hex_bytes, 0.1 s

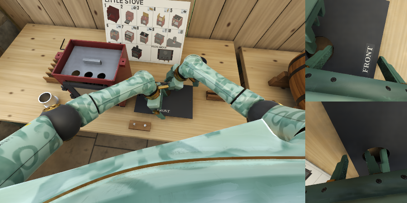R 71 628 408, -40 90 17, -13 13 -98, 40. L 53 633 291, 42 91 -5, -13 0 -99, 110. Base. Head -14 64. Camera 654, 0 90 44, 100 0 0

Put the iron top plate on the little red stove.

7FF804817800800800A337FF80A80380080080000C800800800800800
